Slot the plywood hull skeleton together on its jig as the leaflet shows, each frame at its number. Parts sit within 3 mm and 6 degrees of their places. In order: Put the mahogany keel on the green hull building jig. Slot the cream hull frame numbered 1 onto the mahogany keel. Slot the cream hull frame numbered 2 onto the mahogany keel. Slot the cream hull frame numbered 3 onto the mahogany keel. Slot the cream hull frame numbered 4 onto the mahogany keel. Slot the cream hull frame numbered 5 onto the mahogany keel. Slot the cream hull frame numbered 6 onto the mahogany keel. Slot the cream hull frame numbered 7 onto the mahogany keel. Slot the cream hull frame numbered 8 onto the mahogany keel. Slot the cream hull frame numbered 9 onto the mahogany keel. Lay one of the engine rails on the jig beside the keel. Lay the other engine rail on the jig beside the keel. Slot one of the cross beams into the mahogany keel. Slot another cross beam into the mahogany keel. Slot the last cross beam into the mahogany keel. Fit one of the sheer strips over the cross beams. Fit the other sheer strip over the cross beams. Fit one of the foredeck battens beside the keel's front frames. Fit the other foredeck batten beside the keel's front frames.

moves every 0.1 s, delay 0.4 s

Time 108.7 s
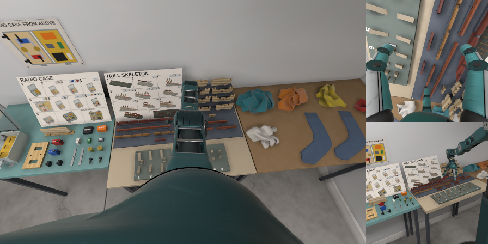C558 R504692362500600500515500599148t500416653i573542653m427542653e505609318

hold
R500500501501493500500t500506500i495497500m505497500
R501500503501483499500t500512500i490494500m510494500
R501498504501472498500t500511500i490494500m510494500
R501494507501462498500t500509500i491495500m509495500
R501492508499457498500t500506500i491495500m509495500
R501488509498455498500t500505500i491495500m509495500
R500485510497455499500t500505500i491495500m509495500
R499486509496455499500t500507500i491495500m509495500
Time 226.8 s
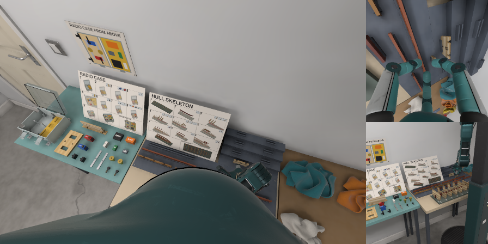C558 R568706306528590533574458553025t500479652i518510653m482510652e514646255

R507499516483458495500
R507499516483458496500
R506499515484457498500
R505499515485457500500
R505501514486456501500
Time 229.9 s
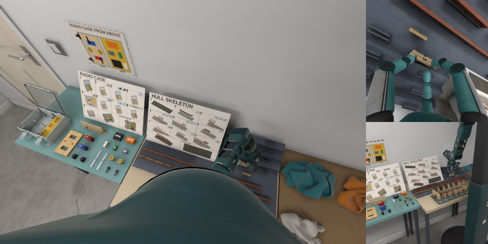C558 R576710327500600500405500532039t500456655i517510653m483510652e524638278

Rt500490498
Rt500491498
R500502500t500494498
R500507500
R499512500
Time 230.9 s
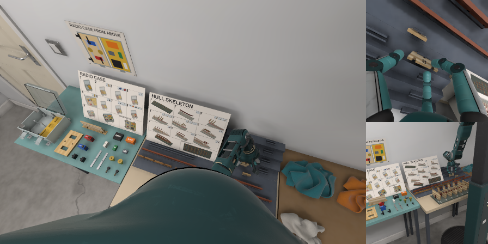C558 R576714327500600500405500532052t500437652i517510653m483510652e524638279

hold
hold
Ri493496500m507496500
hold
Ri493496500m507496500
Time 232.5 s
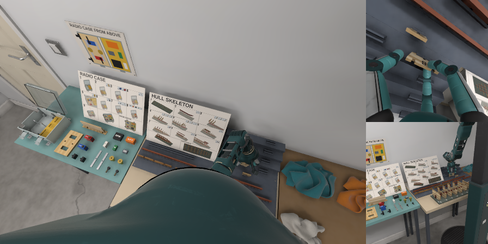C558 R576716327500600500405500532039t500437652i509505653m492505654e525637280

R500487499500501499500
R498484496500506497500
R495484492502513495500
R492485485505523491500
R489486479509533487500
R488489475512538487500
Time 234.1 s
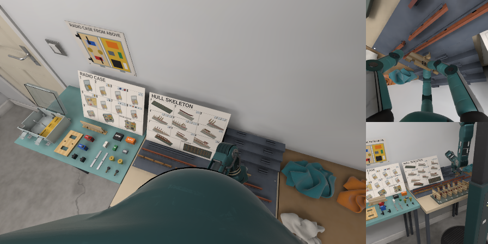C558 R567701302545587519505477597039t500437652i509505653m491505654e506647251

R492495476521538509500
R492494476520538510500
R493494477519538511500
R493495478518539513500
R493496478517539514500
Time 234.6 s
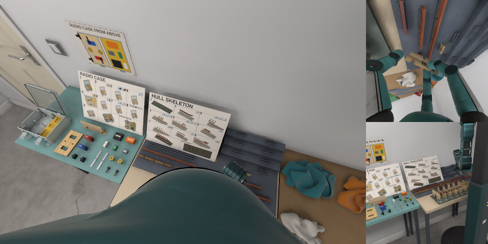C558 R562697288551584520566447553039t500437652i509505653m491505654e496646241

R494496479515539514500
R494497479514540514500
R494498479512540514500
R494498479511540514500
R494499480509541514500
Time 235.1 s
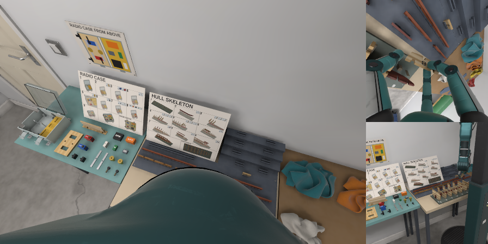C558 R558695274541590513588464469039t500437652i509505653m491505654e487645242

R495500480507542514500
R495500480506542514500
R495501480505542514500
R495503481502540513500
R495505483501537512500
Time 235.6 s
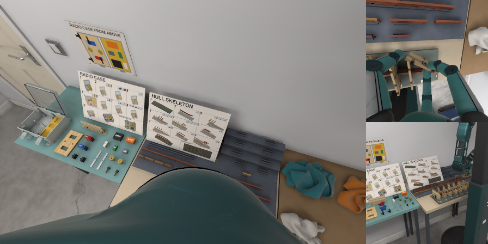C558 R555694264525597506551492414039t500437652i509505653m491505654e484644249

R496506487500529509500
R497506491499519506500
R499504495499509503500
hold
hold
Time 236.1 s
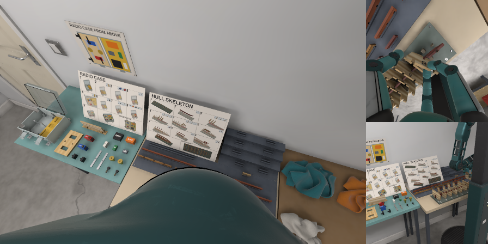C558 R552695254504600502480503402039t500437652i509505653m491505654e483644253

R500500500499500499500
hold
R500500500500500500500
hold
hold
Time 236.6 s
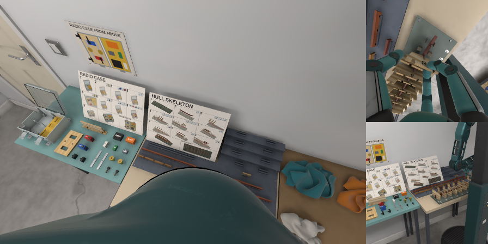C558 R551697252500600501468501405039t500437652i509505653m491505654e482644254

hold
R500503501500500501500
R500507501500500502500
R500512500
R500516500
R500516500
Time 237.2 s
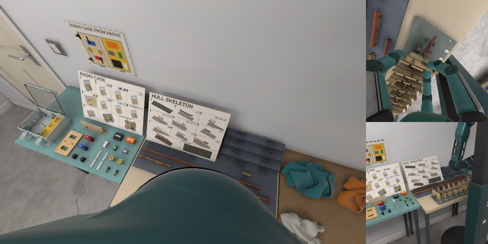C558 R551697252500600500468500405039t500437652i509505653m491505654e482644253

R499513500
R500512500
R500511500
R500508500
R500505500
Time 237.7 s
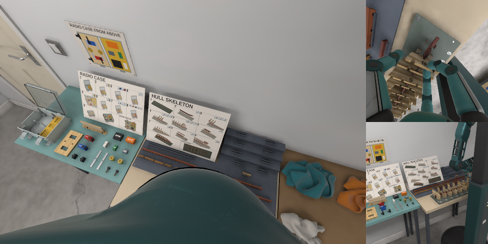C558 R551704252498600500468500405039t500437652i509505653m491505654e483644253

hold
hold
hold
Ri507504500m493504500
hold
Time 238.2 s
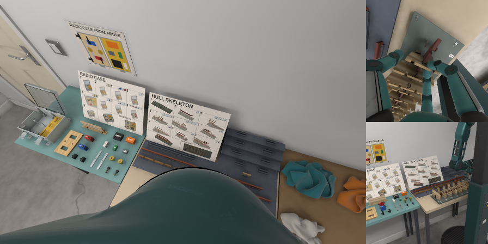C558 R551709252498600500468500405039t500437652i509505653m491505654e483644253

Rm493504499
Ri507504500m493504500
Ri503502500m497502500
hold
hold
hold
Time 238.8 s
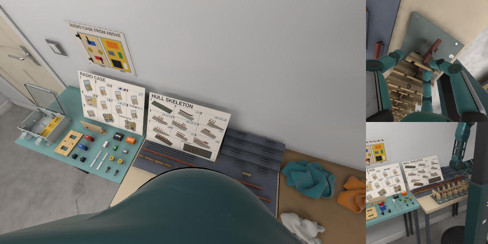C558 R551709252498600500468500405049t500437652i515509653m485509653e483644253

Rm501500499
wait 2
R501487502500496499500
R503476505500490497500
R506478510501477493500
R509485515501465490500
R511492519500458488500
R511498519499457487500
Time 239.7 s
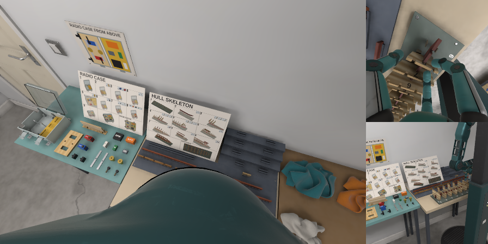C558 R552705253500600500472500404052t500437652i517510653m483510652e483644253

R510502519497458487500
R511504519495458487500
R511505520493458487500
R510505520492459487500
R510506520490459487500
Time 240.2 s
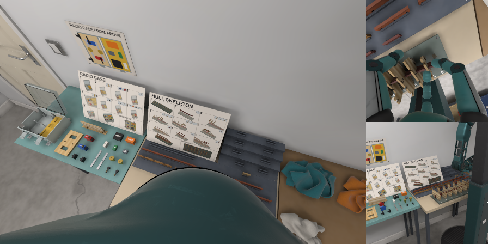C558 R557700262519598506539498408052t500437652i517510653m483510652e488645249

R510506520488459488500
R511506520487459488500
R510506520486459489500
R510505520484460490500
R510505520483460491500
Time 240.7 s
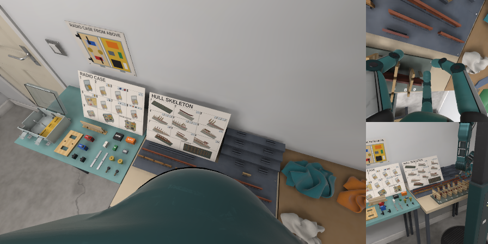C558 R563702273535593512589471464052t500437652i517510653m483510652e495646245

R510504519483460492500
R510503519482460493500
R510502520481460494500
R510502520481460496500
R509501519482460498500
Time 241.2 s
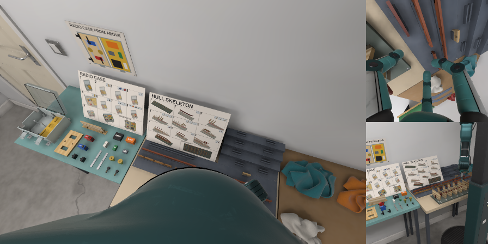C558 R568705284542589516579455543052t500437652i517510653m483510652e503647247

R509501519482460499500
R509500519482460500500
R510500519482459502500
R509501518484459504500
R509502518485459505500
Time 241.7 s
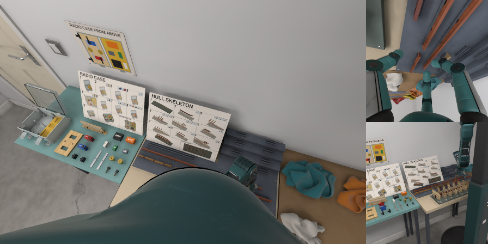C558 R573706294537591516520475595052t500437652i517510653m483510652e511646255

R509504519486458507500
R508505519488458508500
R508508517490460510500
R508510515492463510500
R506512512495472508500
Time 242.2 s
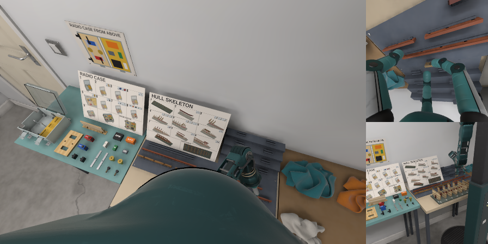C558 R578707304522597509448504585052t500437652i517510653m483510652e516644263

R503512507497482505500
R501508503499492503500
hold
hold
hold
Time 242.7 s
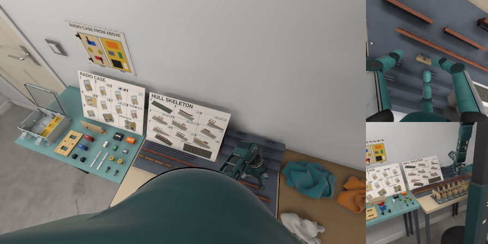C558 R581713312501600500406501534052t500437652i517510653m483510652e522642269

hold
hold
hold
R500506500
R500512500500499499500
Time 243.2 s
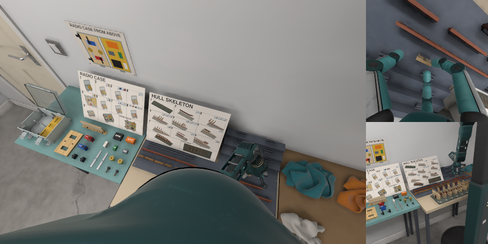C558 R582714313500600500405500532052t500437652i517510653m483510652e523642269

R500512500
R500509500
hold
hold
R500500500
hold
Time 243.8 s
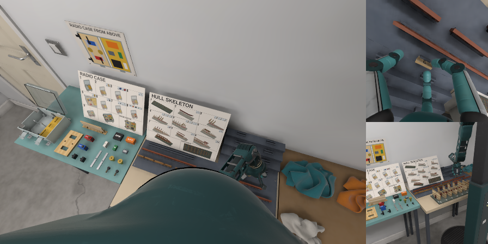C558 R582718313501600500405500531052t500437652i517510653m483510652e523641270

Ri492495500m507496501
Ri493496500
Ri492495499m507496500
Ri494497499m506497499
hold
Ri494497499m506496498
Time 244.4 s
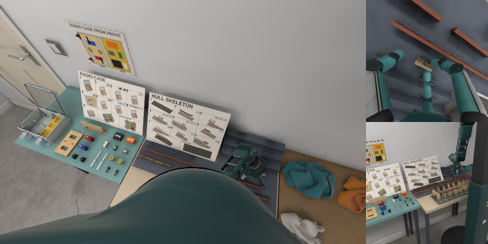C558 R582719313501600500405500531044t500437652i512507653m488507653e523641270

Ri492496498m508495497
Ri491495496m510494495
Ri489494494m512493494
Ri489494493m514492492
Rm514492491
hold
